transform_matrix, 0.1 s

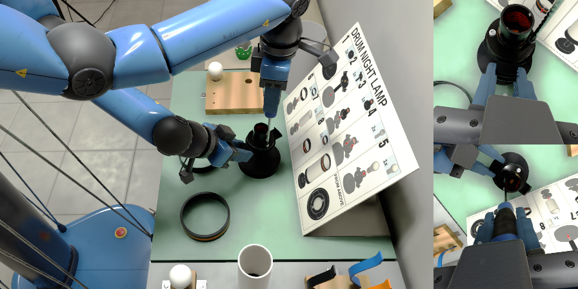R 610 74 1043, -2 1 -100, 22 97 0, 30. L 550 69 881, 61 36 -71, 51 -86 0, 28. Base. Camera 525 -444 1554, -4 62 -78, 100 1 -5
right matrix: -0.975 0.222 -0.021 0.610 0.222 0.975 0.009 0.074 0.022 0.004 -1.000 1.043; gripper: 0.030
left matrix: 0.610 0.505 0.611 0.550 0.355 -0.863 0.359 0.069 0.709 -0.002 -0.706 0.881; gripper: 0.028
base: 0.000 0.000 0.000

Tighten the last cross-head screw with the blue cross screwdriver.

right matrix: -0.810 0.586 -0.015 0.609 0.585 0.811 0.017 0.074 0.022 0.004 -1.000 1.036; gripper: 0.020
left matrix: 0.609 0.506 0.610 0.550 0.356 -0.862 0.360 0.069 0.709 -0.002 -0.705 0.881; gripper: 0.000
